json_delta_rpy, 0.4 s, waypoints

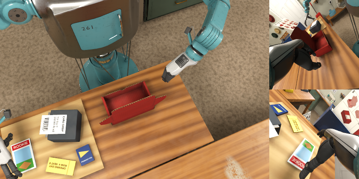R 475 -462 78, 0 0 -100, 100 2 0, 96, tips 15 -32 111, 21 125 111, 4 126 113. L 413 201 131, 2 -9 -100, -26 96 -9, 18, tips 15 -24 124, 15 -70 125, 6 -44 74. Base. Camera 705 -64 930, -34 13 -93, 37 93 -1

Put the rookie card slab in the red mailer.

{"right": {"position": {"x": -1.0, "y": 0.2, "z": -58.3}, "rotation": {"roll": -0.1, "pitch": 0.0, "yaw": -0.5}, "thumb": {"thumb_x": 0.1, "thumb_y": 3.9, "thumb_z": 1.9}, "index": {"index_x": 0.0, "index_y": -5.6, "index_z": 3.1}, "middle": {"middle_x": 0.0, "middle_y": -2.9, "middle_z": 1.3}}, "left": {"position": {"x": -0.1, "y": 0.0, "z": 0.0}, "thumb": {"thumb_x": -0.1, "thumb_y": -0.1, "thumb_z": 0.0}, "index": {"index_x": -0.2, "index_y": 0.0, "index_z": 0.0}, "middle": {"middle_x": -0.1, "middle_y": 0.1, "middle_z": 0.5}}, "base": {"forward": -0.1, "left": 0.2, "turn_left": 0.0}}
